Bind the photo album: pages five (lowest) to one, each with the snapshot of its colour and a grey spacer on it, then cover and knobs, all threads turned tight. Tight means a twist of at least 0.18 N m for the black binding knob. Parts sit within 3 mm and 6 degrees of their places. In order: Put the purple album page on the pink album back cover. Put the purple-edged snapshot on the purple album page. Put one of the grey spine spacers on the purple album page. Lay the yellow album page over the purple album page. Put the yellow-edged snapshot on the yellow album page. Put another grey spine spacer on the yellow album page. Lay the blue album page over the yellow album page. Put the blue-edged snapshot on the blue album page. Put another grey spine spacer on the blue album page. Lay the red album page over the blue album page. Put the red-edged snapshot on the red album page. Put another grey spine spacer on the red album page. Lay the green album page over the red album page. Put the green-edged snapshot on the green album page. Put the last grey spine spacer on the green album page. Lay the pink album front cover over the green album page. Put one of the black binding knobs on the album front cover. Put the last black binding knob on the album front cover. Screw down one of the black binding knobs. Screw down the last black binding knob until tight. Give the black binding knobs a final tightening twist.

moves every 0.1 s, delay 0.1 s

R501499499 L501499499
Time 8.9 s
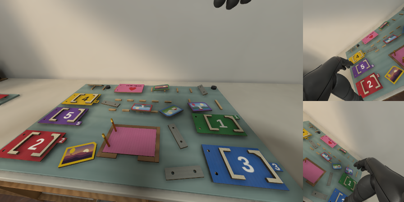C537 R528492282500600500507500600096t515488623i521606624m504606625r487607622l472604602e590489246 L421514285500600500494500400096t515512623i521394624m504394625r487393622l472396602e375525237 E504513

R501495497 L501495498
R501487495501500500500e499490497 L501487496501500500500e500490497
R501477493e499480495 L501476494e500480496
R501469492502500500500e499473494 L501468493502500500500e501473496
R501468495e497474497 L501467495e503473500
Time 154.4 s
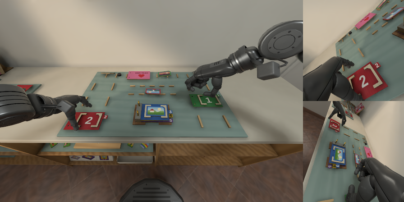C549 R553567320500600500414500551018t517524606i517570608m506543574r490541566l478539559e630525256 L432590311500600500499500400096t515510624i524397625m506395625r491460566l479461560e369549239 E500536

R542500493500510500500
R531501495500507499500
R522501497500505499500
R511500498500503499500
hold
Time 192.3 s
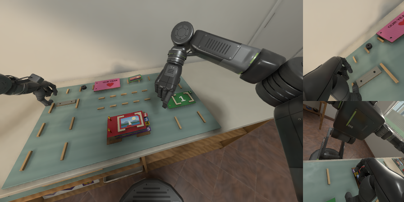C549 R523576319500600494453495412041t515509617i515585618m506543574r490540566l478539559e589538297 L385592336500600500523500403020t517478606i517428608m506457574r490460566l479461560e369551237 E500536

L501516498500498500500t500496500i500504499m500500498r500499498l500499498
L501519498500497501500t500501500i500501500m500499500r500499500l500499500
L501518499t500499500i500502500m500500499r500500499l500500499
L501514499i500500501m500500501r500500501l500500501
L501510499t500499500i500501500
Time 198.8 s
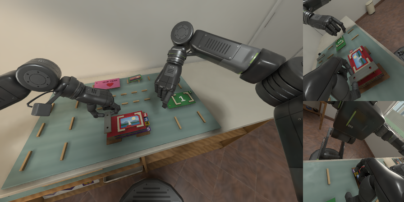C549 R523576319500600494453495412041t515509617i515585618m506543574r490540566l478539559e589538297 L462586308498600497404497473010t518471607i518436608m507455563r490457555l478458551e377550261 E500536

L501502499
L501503499
L501504499
hold
hold
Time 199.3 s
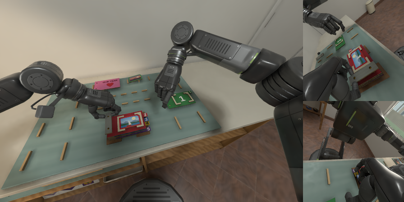C549 R523576319500600494453495412041t515509617i515585618m506543574r490540566l478539559e589538297 L462588308498600496404497473010t518471607i518436608m507455563r490457555l478458551e377551261 E500536

L501499499
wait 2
L501500499500501500500
L501501499500503500500
L501505499
L500507499
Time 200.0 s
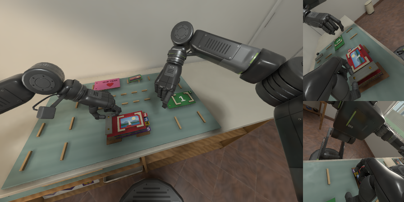C549 R523576319500600494453495412041t515509617i515585618m506543574r490540566l478539559e589538297 L462589308498600497403497475010t518471607i518436608m507455563r490457555l478458551e377551261 E500536

L500506499
hold
hold
L501499499
hold
L501500499e500497500
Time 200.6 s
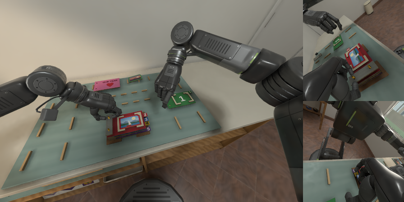C549 R523576319500600494453495412041t515509617i515585618m506543574r490540566l478539559e589538297 L462591308498600496403497475010t518471607i518436608m507455563r490457555l478458551e377552261 E500536

L501503499
L501505499
L501506499
Lt500497499i500503499
L501501500t500500499i500501500
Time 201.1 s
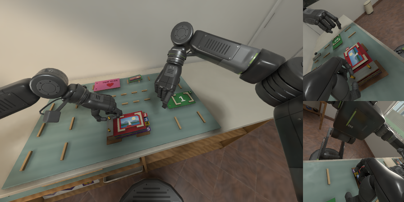C549 R523576319500600494453495412041t515509617i515585618m506543574r490540566l478539559e589538297 L462593308498600496403497475010t518471607i518436608m507455563r490457555l478458551e377552261 E500536

Lt500501500i500499500
Lt500502500i500498500
L500499499t500503500i500497500
Lt500503500i500496500
Lt499503500i499493500m500501504r500502504l500501503
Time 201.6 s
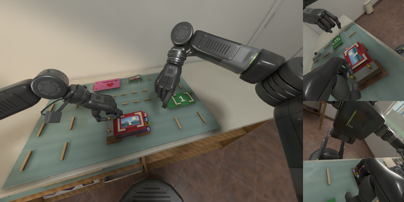C549 R523576319500600494453495412041t515509617i515585618m506543574r490540566l478539559e589538297 L462594308498600496403497475014t518474607i518435608m507455563r490457555l478458551e377552261 E500536

Lm500500506
Li498495500m500500506r500502507l501502506
Lm500500506r500500504l501501503
Lm500501505r500500504
Li499498501l500500502
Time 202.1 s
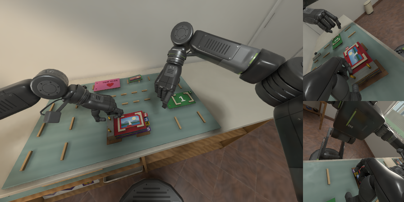C549 R523576319500600494453495412041t515509617i515585618m506543574r490540566l478539559e589538298 L462594308498600497403497475018t517476607i517429607m507456570r490459562l478460556e377552261 E500536

Lr500500502
Li499499501m500500501r500500502
Ll500500502
Lr500501501
Rt501498502i501503503m500500504
Rt501492505i503510506m499505522 Li500500501l501501500
Rt501486507i505514507m498527543
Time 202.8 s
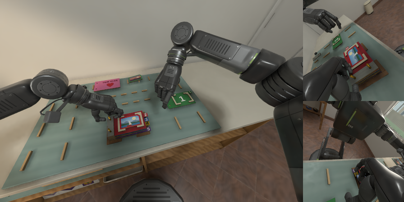C549 R523576319500600494453495412044t515507618i515588620m506543577r490540566l478539559e589538298 L462593308498600497403497475018t517476607i517429607m507457574r490460566l478460559e377552261 E500536

Rt495484504i507514503m500552543
Rt501489501i506506501m501554525 L501500499
Rt501494499i504504499m502533506
Rm501516500
hold
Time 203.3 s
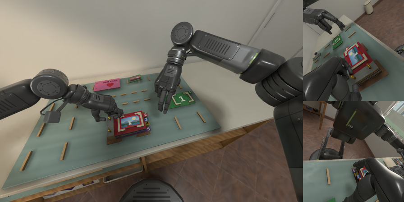C549 R523576319500600494453495412096t516488623i524603625m506603625r490540566l478539559e589538298 L462593308498600497403497475018t517476607i517430608m507457574r490460566l479461559e377552261 E500536

Ri500503499
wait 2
Li500500501
hold
Rt499502501i500499501m500498500 Li499500501
R502499500500503500500 L501495499
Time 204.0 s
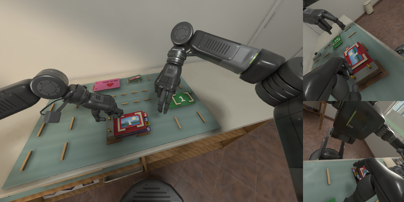C549 R523576319500600494453495412096t515488623i524605625m506606625r490540566l478539559e589538298 L462593308498600497403497475018t517476607i517430608m507457574r490460566l479461559e377552261 E500536

R503498502500507500500 L501489499
R505498504500514500500 L501478499
R507497505501520500500 L500469498i500500499
R510498507501527500500 L488465492501494500500
R511498509501532500500e529496485 L472467484501487500500
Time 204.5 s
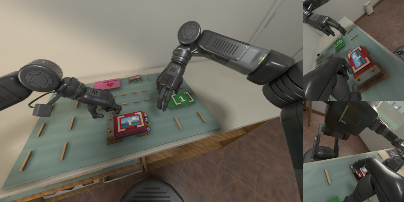C549 R524575321500600495436496423096t515490624i524604625m506605625r490540566l478539559e593538296 L462585308498600497403497475018t517476607i517430608m507457574r490460566l479461559e377550261 E500536

R511499510501535500500 L457471477501481500500
R511499510501536500500 L452473474501479499500
R511502511501536500500 L452477474501479500500
R512503512501536500500e527496480 L453479475501479500500
R511503512501536500500e525493479 L453484476500479500500
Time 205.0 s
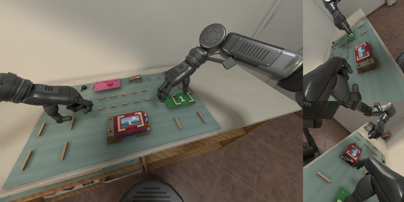C549 R529576327498600497404497471096t515490624i524604625m506605625r490540566l478539559e608537288 L441572298500600499416499446018t517476607i517430608m506457574r490460566l479461559e369548238 E500536

R512504511501537499500e523492479 L452488475500479500500
R511505510501536499500e518490481 L456492476500481501500
R511507510501536499500 L462495479501483501500e504511455
R511508511501536500500 L471498484501487501500
R511510512500536500500 L480500489500491500500
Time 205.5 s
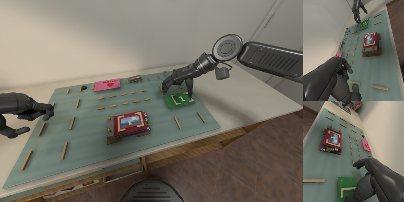C548 R534579333498600500405498531096t515490624i524604625m506605625r490540566l478539559e617533279 L420568287500600500437500422018t517476607i517430608m507457574r490460566l479461559e368552211 E500536

R511510512500536500500 L489500494
R511511512500536499500e499481493 L496499497500498500500
R511512511500537499500e494482498 L500499499
R510512511500536499500e491484502
R509512510500533499500
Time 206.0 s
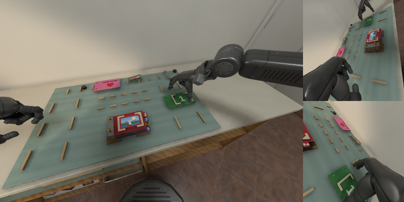C549 R539585339499600500439499579096t515490624i524604625m506605625r490540566l478539559e619526274 L416568285500600500442500418018t517476607i517430608m506457574r490460566l479461559e369554204 E500536

R509511509500529500500
R507509507500522500500
R505507505500516500500
hold
R501500500500504500500
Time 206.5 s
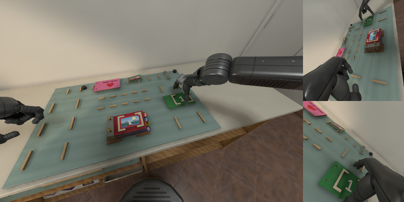C549 R543590343500600500474500597096t515490624i524604625m506605625r490540566l478539559e615524277 L416568285500600500442500418018t517476607i517430608m506457574r490460566l479461559e369554205 E500536

R501499499
R501499499500500500500
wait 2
R501506499
R502513500
R502519500e498505504
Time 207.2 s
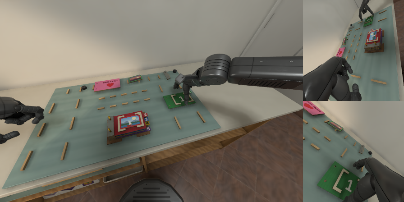C548 R543590343500600500475500597096t515490624i524604625m506605625r490540566l478539559e615524278 L416568285500600500442500418018t517476607i517430608m507457574r490460566l479461559e369554205 E500536

R502519500e497506505
R501516500
R500511499
R501505499
hold
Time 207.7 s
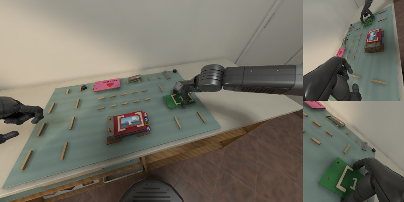C549 R543599343500600500475500597096t515490624i524604625m506605625r490540566l478539559e614527279 L416568285500600500442500418018t517476607i517430608m507457574r490460566l479461559e369554205 E500536

hold
Rt500505501i500495501m500497500
Rt500507501i500493501m500495500
Ri500494500m500495500
Rt500504500i500496500m500495500
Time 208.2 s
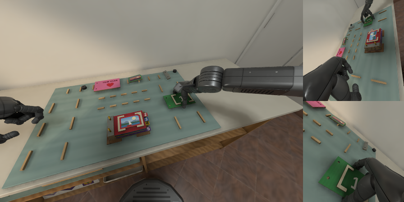C549 R543599343500600500475500597089t515495624i524598625m506601625r490540566l478539559e614527279 L416568285500600500442500418018t517476607i517430608m506457574r490460566l479461559e369554205 E500536

Rt500499500i500501500m500495500
Rm500495500
Rm500499500
Rt500508501i500496500m500499500
Rt500514502i500493501m500496500r500501498l501501498
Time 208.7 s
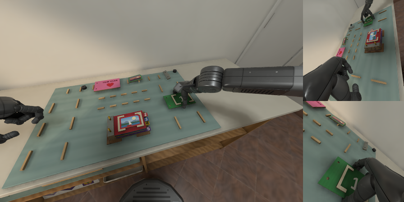C549 R543599343500600500475500597090t515494624i524599625m506597625r490540566l478539559e614527279 L416568285500600500442500418018t517476607i517430608m506457574r490460566l479461559e369554205 E500536

Rt500517501i500492501m500493500r500500497
Ri499492501l501501497
Ri499491501m500492500r500500497
Rr500500497l500500498
Rr500500497l500500498
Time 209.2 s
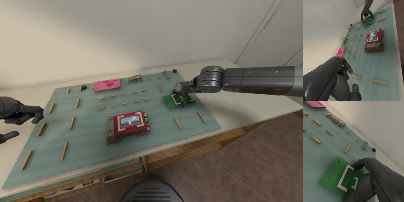C549 R543599343500600500475500597085t515497624i524597625m506597625r491540562l479540556e614527279 L416568285500600500442500418018t517476607i517430608m507457574r490460566l479461559e369554205 E500536

hold
Rt501515502r500500497l500501498
R500497499
R500493499r499501498l500501498
R499489498
R497488497
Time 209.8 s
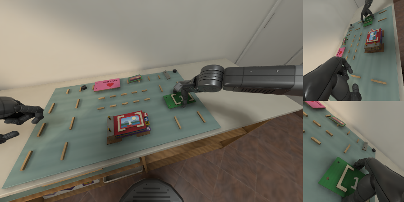C549 R543597343500600500475500597085t515497625i524597625m506596625r490541557l478541552e614527279 L416568285500600500442500418018t517476607i517430608m506457574r490460566l479461559e369554205 E500536

R490487493r500501499l500501499
R480486487
R469483480e484485507
R460481474r500502499e476480510
R454480471e470478512
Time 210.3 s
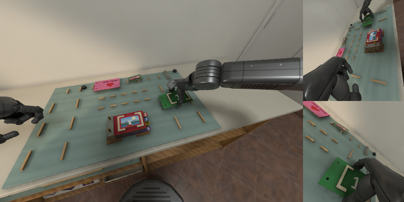C549 R534591337500600500475500597085t515497625i524597625m506596625r490542556l478542551e611523280 L416568285500600500442500418018t517476607i517430608m506457574r490460566l479461559e369554204 E500536

R451480469e465478513
R451483468e460479513
R451486468
R450489467500501500500
R449491467
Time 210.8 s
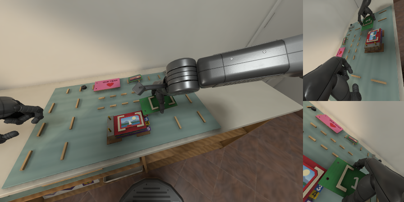C549 R510583323500600500475500597085t515497625i524597625m506596625r490543556l478542551e594513286 L416568285500600500442500418018t517476607i517430608m506457574r490460566l479461559e369554205 E500536

R449492467e447486509
R450493469e445487505
R455495471e449489502
R461498475
R472501481
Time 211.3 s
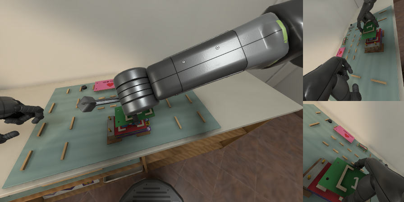C549 R485581308500600500476500597085t515497625i524597625m506596625r490543556l478542551e566506290 L416568285500600500442500418018t517476607i517430608m506457574r490460566l479461559e370554205 E500536

R484505489
R494506495
hold
R501501499
hold
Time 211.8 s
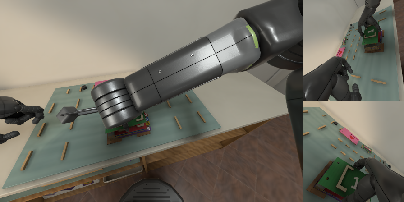C549 R480583305500600500476500597085t515497625i524597625m506596625r490543556l478542551e561507291 L416568285500600500442500418018t517476607i517430608m507457574r490460566l479461559e370554205 E500536

hold
R501499500499500501500
R501500500499501503500
R502500500498501505500
R502501499497501505500
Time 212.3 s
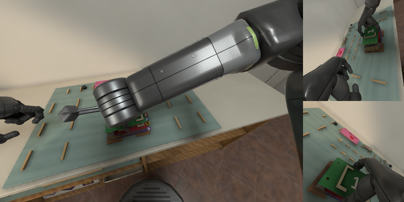C549 R480583305497600499476500597085t515497625i524597625m506596625r490543556l478542551e563508292 L416568285500600500442500418018t517476607i517430608m507457574r490460566l479461559e370554205 E500536

R502501500497500505500
R501501500497500504500
hold
hold
hold
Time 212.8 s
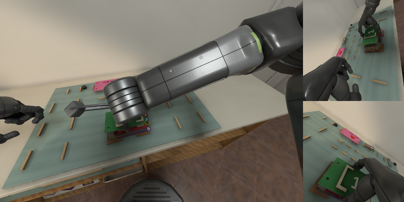C549 R480584305492600495476503597085t515497625i524597625m506596625r490543556l478542551e566510293 L416568285500600500442500418018t517476607i517430608m506457574r490460566l479461559e370554205 E500536

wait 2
R501500500
R501501500
R501503499
R501503499
R501504499
R501504499
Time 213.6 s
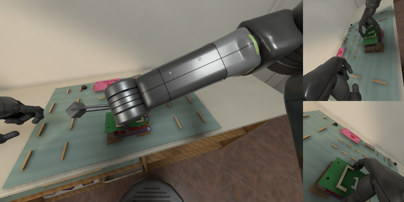C549 R480585305492600495476503597085t515497625i524597625m506596625r490543556l478542551e565511293 L416568285500600500442500418018t517476607i517430608m507457574r490460566l479461559e370554205 E500536

hold
hold
hold
R501498499
R501497500
hold
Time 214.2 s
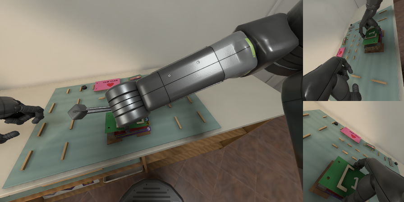C549 R480586305492600495476503597085t515497625i524597625m506596625r490543556l478542551e565511293 L416568285500600500442500418018t517476607i517430608m506457574r490460566l479461559e370554205 E500536

hold
R501499500
hold
R502500499
hold
R501500498
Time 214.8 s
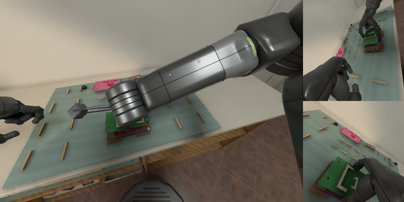C549 R480586305492600495476503597085t515497625i524597625m506596625r490543556l478542551e565511293 L416568285500600500442500418018t517476607i517430608m507457574r490460566l479461559e370554205 E500536

hold
hold
R500499499
hold
R500499500
R501500500t500514501m500496500
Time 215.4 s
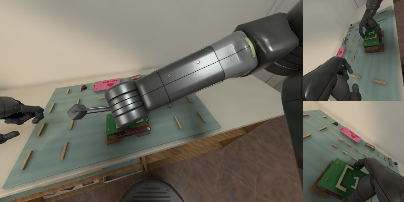C549 R480586305492600495476503597084t515497625i524597625m506595625r490543556l478542551e565511293 L416568285500600500442500418018t517476607i517430608m506457574r490460566l479461559e370554205 E500536

hold
hold
hold
R501498499e499496498
R501497499500501501500
R502500499499501505500
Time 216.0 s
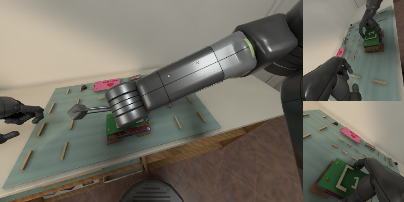C549 R480586305492600495476503597084t515497624i524597625m506595625r490543556l478542551e565511293 L416568285500600500442500418018t517476607i517430608m506457574r490460566l479461559e370554205 E500536

R502505499498501509500
R502509499498500509500
R502509499
R501506499
hold
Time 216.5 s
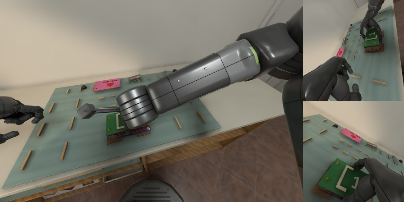C549 R480589305482598493477503597084t514497624i524597625m506595625r490543556l478542551e569514295 L416568285500600500442500418018t517476607i517430608m507457574r490460566l479461559e369554205 E500536

hold
hold
Rt502514502m499496501
R501500500
R501501499502500500500
